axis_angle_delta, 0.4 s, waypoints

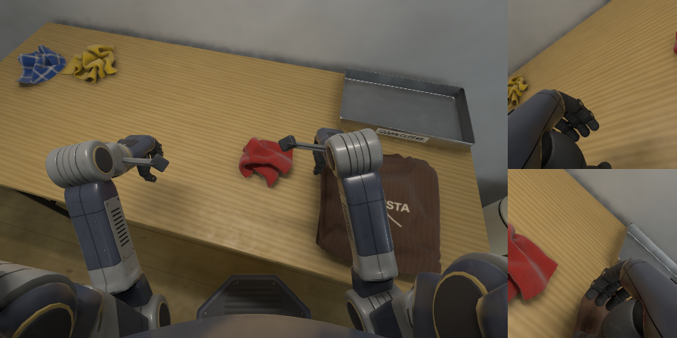R 424 -160 952, 0 1 -100, 98 -18 0, 40, tips 15 19 125, 21 75 126, 4 74 125, -13 75 122, -28 77 109. L 407 245 948, 0 0 -100, -100 2 0, 40, tips 15 -19 124, 21 -74 125, 4 -74 125, -12 -75 121, -27 -77 109. Base. Head 0 60. Camera 97 -1 1483, 50 0 -87, 0 -100 0

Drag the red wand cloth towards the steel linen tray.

right position: 0.1 0.1 0.0; rotation: -0.79 0.60 -0.11 0.1; gripper: 4.1; thumb: 0.0 0.0 0.0; index: 0.0 0.0 0.0; middle: 0.0 0.0 0.0; ring: 0.0 0.0 0.0; little: 0.0 0.0 0.0
left position: 0.1 0.1 -0.1; rotation: -0.44 -0.90 0.02 0.1; gripper: 4.1; thumb: 0.0 0.0 0.0; middle: 0.0 -0.1 0.0; ring: 0.0 -0.1 0.1; little: 0.0 0.0 0.1
base: 2.0 11.0 -8.7
head: -0.1 0.0
